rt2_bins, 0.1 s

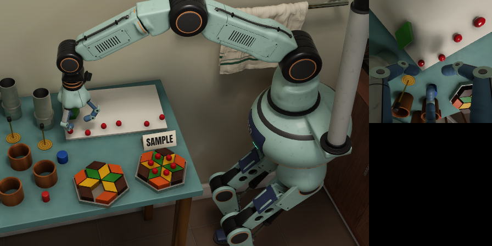R 622 -71 70, 0 0 -100, -46 89 0, 46, tips 0 -31 133, 27 15 132, -27 15 132. Base. Camera 638 1125 1248, -21 -68 -70, -97 22 8

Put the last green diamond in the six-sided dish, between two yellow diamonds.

0 129 112 126 129 129 135 173 128 128 128 128 128 128 128 128 128 128 128 128
